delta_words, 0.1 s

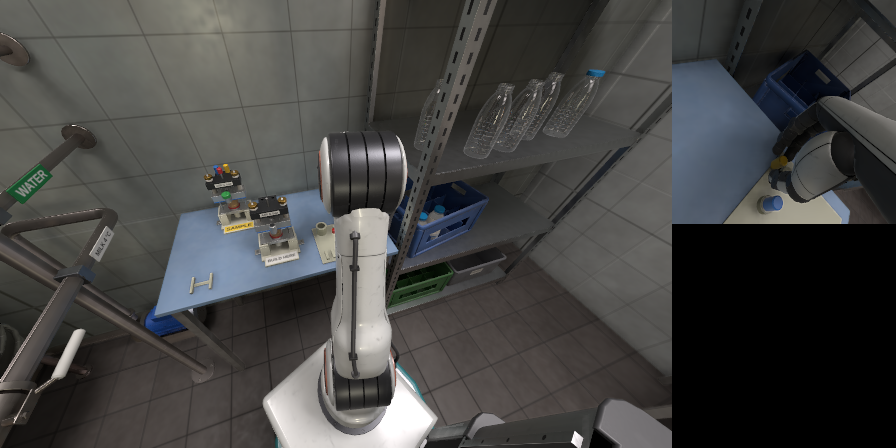R 97 617 696, 0 100 0, 81 0 58, 23, tips 21 44 177, 34 88 179, 9 89 178, -14 57 94, -31 56 84. Base. Camera 1461, 0 70 71, 100 0 0

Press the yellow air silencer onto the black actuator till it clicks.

R right 0 close 9t500504500i500494500m500495500r500500500l500500500 B500500500
